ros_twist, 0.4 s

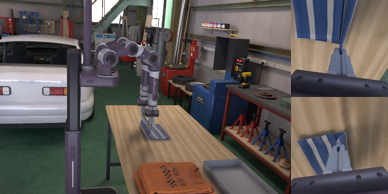R 399 -106 931, 1 0 -100, -100 1 -1, 5. L 394 139 932, 1 0 -100, -100 0 -1, 5. Base. Camera -103 -1874 1654, 24 93 -27, 97 -22 7

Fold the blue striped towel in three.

right_twist: {linear: {x: -0.001, y: -0.001, z: -0.004}, angular: {x: 0.00, y: 0.00, z: 0.00}}
right_gripper: {position: 0.003}
left_twist: {linear: {x: 0.000, y: -0.001, z: -0.005}, angular: {x: 0.00, y: 0.00, z: 0.00}}
left_gripper: {position: 0.003}
cmd_vel: {linear: {x: 0.000, y: 0.000}, angular: {z: 0.000}}
